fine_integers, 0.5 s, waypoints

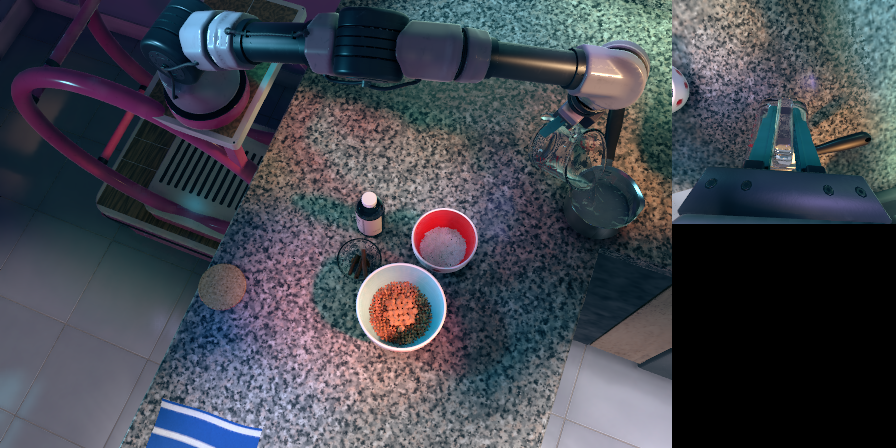R 923 30 166, -24 10 -97, 37 93 0, 20. Camera 870 -692 1327, -21 31 -93, 92 38 -8
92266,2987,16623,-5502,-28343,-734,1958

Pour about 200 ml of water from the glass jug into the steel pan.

92621,2770,17133,-5429,-27992,-883,65
